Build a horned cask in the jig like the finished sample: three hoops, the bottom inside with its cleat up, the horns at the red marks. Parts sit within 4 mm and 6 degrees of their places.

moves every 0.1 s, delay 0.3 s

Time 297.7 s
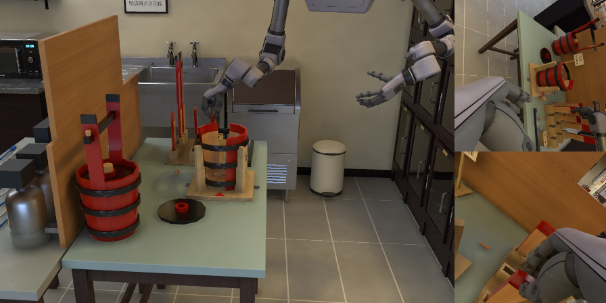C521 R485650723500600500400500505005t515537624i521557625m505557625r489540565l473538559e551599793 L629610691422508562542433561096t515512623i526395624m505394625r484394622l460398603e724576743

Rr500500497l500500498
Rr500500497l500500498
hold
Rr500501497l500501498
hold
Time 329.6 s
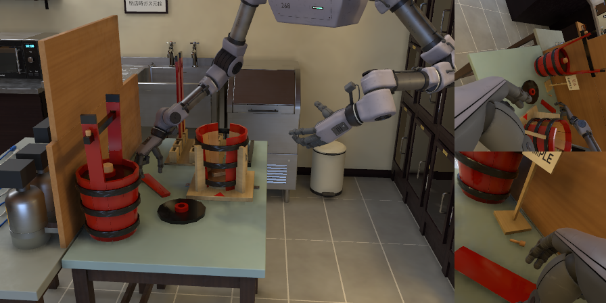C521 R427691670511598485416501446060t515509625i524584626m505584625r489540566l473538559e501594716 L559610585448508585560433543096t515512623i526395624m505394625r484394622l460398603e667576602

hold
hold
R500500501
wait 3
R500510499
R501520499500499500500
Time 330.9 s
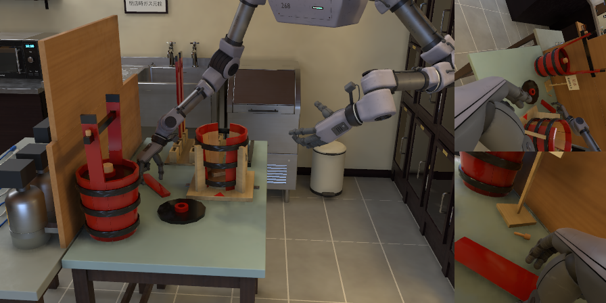C521 R427698670511598485416501445060t515509625i524584626m505584625r489540566l473538559e498594710 L559610585448508585560433543096t515512623i526395624m505394625r484394622l460398603e667576602

Rt500503500i500499500m500499501
Rt500507500i500496500m500495501
Rt500506500m500495500
Rt500505500i500496500m500495500
Rt500504500i500495500m500495500
Rt500504500i500495500m500495500
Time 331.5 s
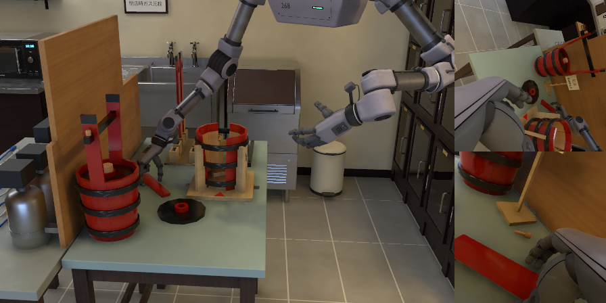C521 R427699670510598485416501445054t515513625i524582626m505583626r489540566l473538559e496594708 L559610585448508585560433543096t515512623i526395624m505394625r484394622l460398603e667576602

Ri499495500m500495500
Rt500504500i499494500m500495500
Rt500499500i499494500m500495500
Rt500501500i500498500m500499500
Rt501512498i500495499m500496499r500500499l500500499
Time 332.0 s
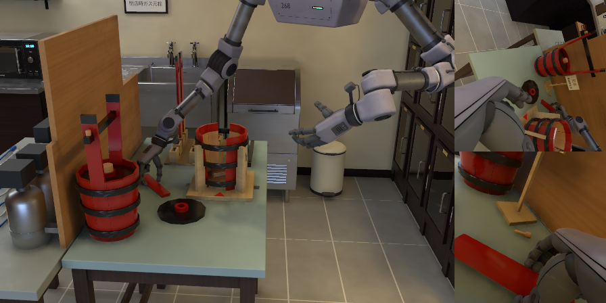C521 R427699670511598486416501445042t515518625i523575626m505576625r489540566l473538559e496594708 L559610585448508585560433543096t515512623i526395624m505394625r484394622l460398603e667576602

Rt502525494i499491497m500492497r500500497l500500497
Rt502531491i499486496m500488496
Ri499485496r500500497
Ri499484496m500486496r500500497l500500498
Rt503528492l500500498
Rr500500497l500500498
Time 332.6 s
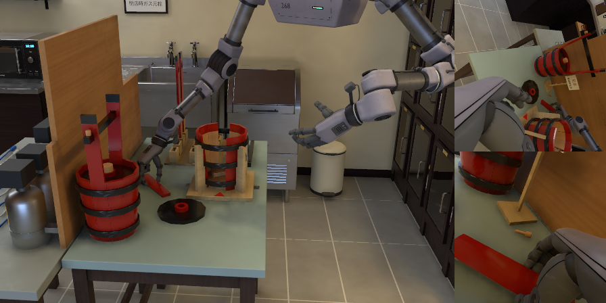C521 R427699670511598486416501445038t515521624i523574625m505574625r489540563l473538557e496594708 L559610585448508585560433543096t515512623i526395624m505394625r484394622l460398603e667576602

R500500500r500500497l500501498
R500495500
R500489500r500501497l500501498
R501487501t502525492i499485497m500488497l500501498
R500487500
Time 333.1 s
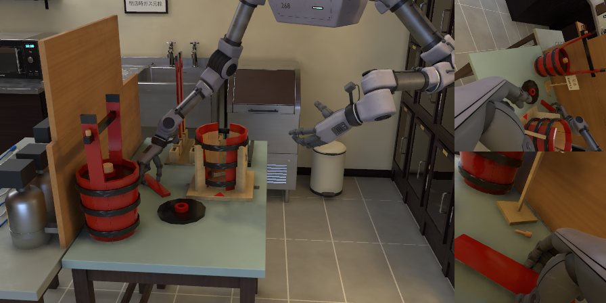C521 R427699670511598486416501445038t515521624i523573625m505573625r489540559l473538554e496594708 L559610585448508585560433543096t515512623i526395624m505394625r484394622l460398603e667576602

R499491500t503526492r500501499
hold
hold
hold
R500505500
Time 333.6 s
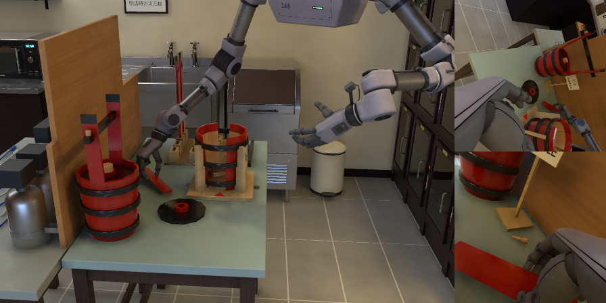C521 R427693670511598486416501445029t514525624i522568625m505569624r488542556l472539552e500594714 L559610585448508585560433543096t515512623i526395624m505394625r484394622l460398603e667576602

R500511500t505527491i499488497r500501500l500501499
R500513499
R500511500
R500507500
hold
hold
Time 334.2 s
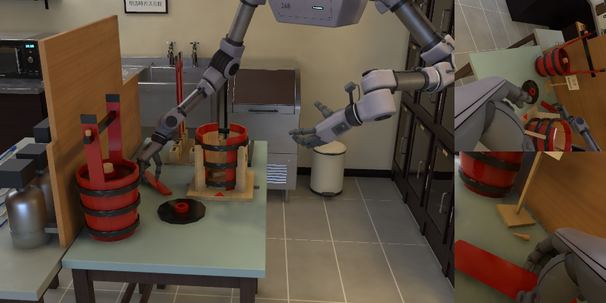C521 R427697670511598485416501445030t514524624i522569625m505569624r488543556l472540551e498594710 L559610585448508585560433543096t515512623i526395624m505394625r484394622l460398603e667576602

R502502500t503521494i499490497m500492497
R502501500t501507498i500497499m500497499
Rt500499500i500501500m500501500
R502500500
R502498500t500499500i500501500m500501500
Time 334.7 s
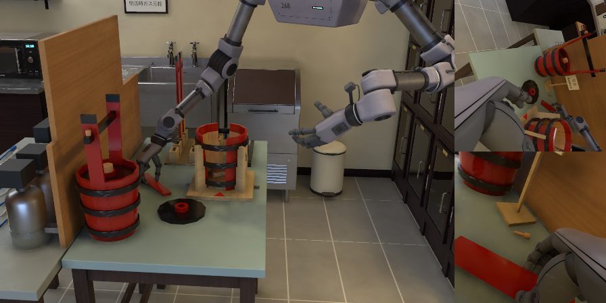C521 R427698670511598486417502445030t515524624i522569625m505569624r488543556l472540551e496594708 L559610585448508585560433543096t515512623i526395624m505394625r484394622l460398603e667576602

R502497501t500499500i500501500m500501500
R501496500t500497500i500503500m500503500
R499496500t500493500i501506500m500506500r500499503l500499502
R500498500t500491500i501509500m500510500r500499505l501498505
Rt500490500i501511500m500512500r500499505l501498506
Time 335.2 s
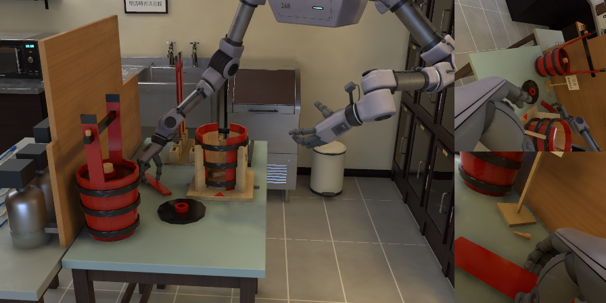C521 R427698670511598486416502445034t515522624i523571625m505571625r488543556l472540551e498594710 L559610585448508585560433543096t515512623i526395624m505394625r484394622l460398603e667576602

Rt500493500m500508500r500499505l500498505
Rm500503500r500499505l500499504
Rr500498504
R500501500501500501500l500500502
R501503501503500503500
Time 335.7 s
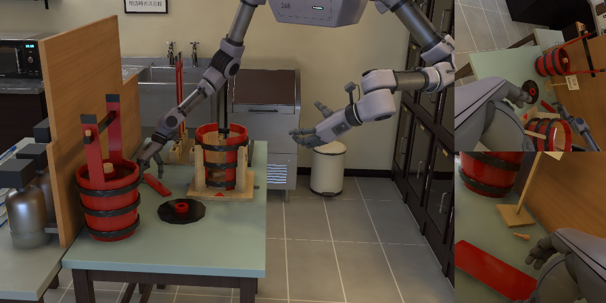C521 R427696670511598486416501445057t515511624i524583625m505584625r488542562l473538557e498594711 L559610585448508585560433543096t515512623i526395624m505394625r484394622l460398603e667576602

R503504501504501504500
R504505501504501504500
R502506500503500504500
R501507500
R501505500
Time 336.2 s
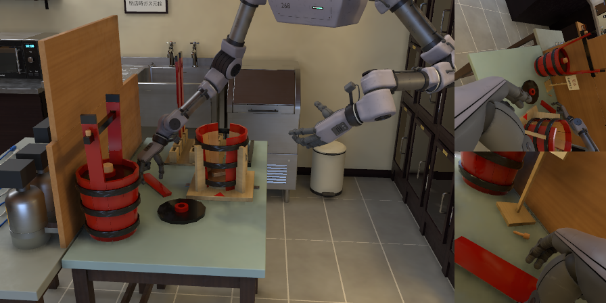C521 R428698671507599489416500445060t515509624i524584625m505584625r489540566l473537559e501595710 L559610585448508585560433543096t515512623i526395624m505394625r484394622l460398603e667576602

R500503501
Rm500501501
Rm500501501
hold
Rt500505500i500496500m500498501
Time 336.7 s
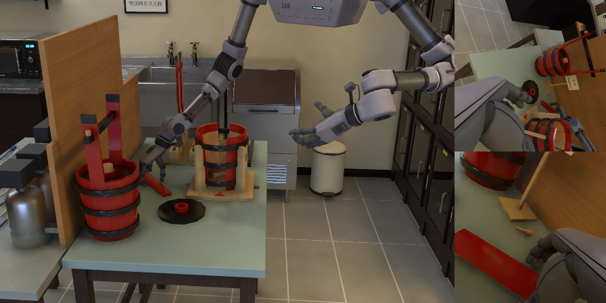C521 R428700671504600492416498445060t515509624i524584625m505584624r489540566l473537559e501596707 L559610585448508585560433543096t515512623i526395624m505394625r484394622l460398603e667576602

Rt500506500i499495500m500496500
Ri500495500
Rt500505500i500495500m500495500
Ri500495500
Rt500505500i500495500m500496501
Ri500495500m500496500
Rt500504500i500495500m500496500
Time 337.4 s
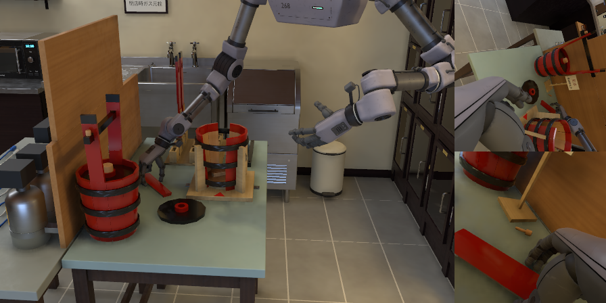C521 R428700671504600492416498445051t515513624i523578625m505580625r489540566l473537559e501596707 L559610585448508585560433543096t515512623i526395624m505394625r484394622l460398603e667576602

Rt500499500i500498500m500495500
Ri500501500
Rm500496501
Rm500496500
Rm500496500
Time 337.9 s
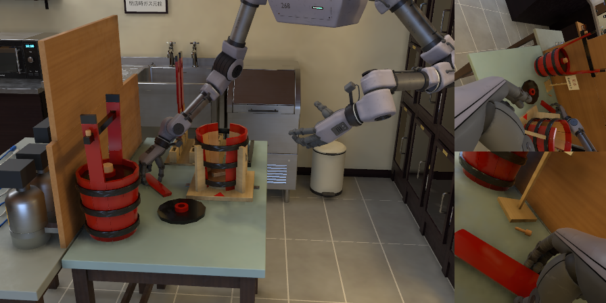C521 R428700671503600492416498445042t515516624i523573625m505574625r489540566l473537559e501596707 L559610585448508585560433543096t515512623i526395624m505394625r484394622l460398603e667576602

Rt500501500m500500501
Rt500513499i500494499m500496499r500501499l500500499
Rt501525495i499488497m500490497r500500497l500500497
Rt502532491i499485496m500485495
Rt503530492r500500497
Rt503530492i499484497m500484495r500500497l500500498
Rl500500498
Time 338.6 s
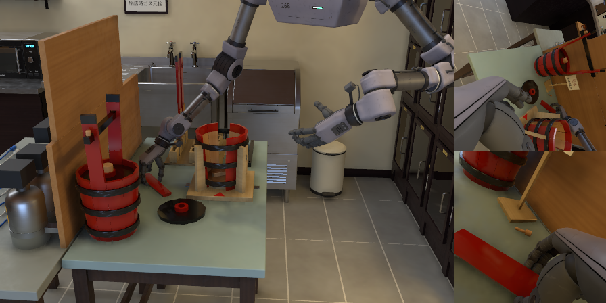C521 R428700671503600492416498445039t515518624i523572625m505573625r489540565l473538558e501596707 L559610585448508585560433543096t515512623i526395624m505394625r484394622l460398603e667576602

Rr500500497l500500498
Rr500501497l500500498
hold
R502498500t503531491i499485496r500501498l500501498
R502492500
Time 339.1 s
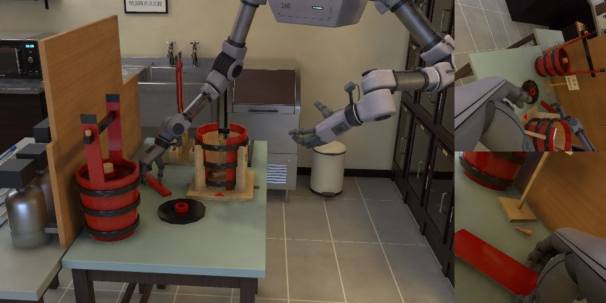C521 R428700671504600492416498445038t515519624i523571625m505572625r489540560l473537555e501596707 L559610585448508585560433543096t515512623i526395624m505394625r484394622l460398603e667576602

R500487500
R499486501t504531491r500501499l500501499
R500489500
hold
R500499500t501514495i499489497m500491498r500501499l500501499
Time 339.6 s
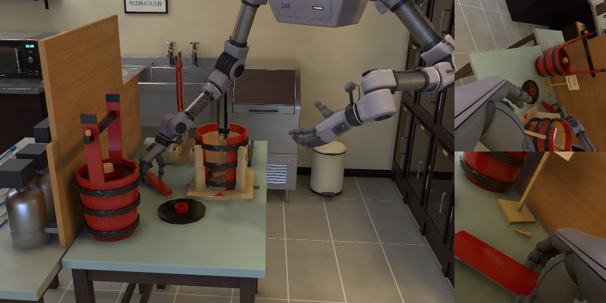C521 R428697671504600492416499446038t515519624i523571625m505572625r488541557l473538552e503596710 L559610585448508585560433543096t515512623i526395624m505394625r484394622l460398603e667576602

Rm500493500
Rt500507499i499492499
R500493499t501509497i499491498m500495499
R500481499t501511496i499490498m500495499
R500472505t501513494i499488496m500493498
